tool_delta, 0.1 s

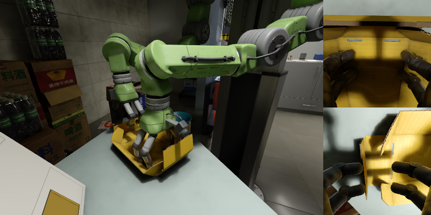R -121 259 477, 6 100 -8, 66 -10 -74, 39, tips 19 -27 128, 18 28 130, -18 28 130, -18 -26 128. L -13 288 347, 0 100 1, -75 0 -66, 74, tips 18 46 146, 18 -45 146, -18 -44 147, -18 46 146. Base. Camera 304, -1 38 92, 100 2 0

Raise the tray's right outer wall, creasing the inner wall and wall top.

R500477503499501500503t500498503i500500500m500500500r500497502 L503498518500501499501t500503501i500502502m500499501r500502501 B500500500
